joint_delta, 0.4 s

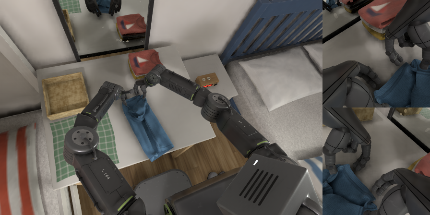R joints 68 1 -76 37 75 -59 16, 617 27 822, -40 12 -91, 87 38 -33, 36, tips 12 15 104, 20 64 105, 5 64 105, -9 34 56, -18 33 50. L joints 83 25 -114 64 98 -41 37, 610 113 821, -35 -22 -91, -94 13 33, 37, tips 13 -14 104, 20 -64 105, 5 -64 105, -8 -34 56, -17 -33 50. Torso joints 726. Base. Camera 190 221 1748, 32 -27 -91, -35 -92 15

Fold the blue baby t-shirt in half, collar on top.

R498511495526493499513490t500506500i500494500m500496500r500500500l500500500 L499501497506495504508490t500495500i500506500m500505500r500500500l500500500 B500500500
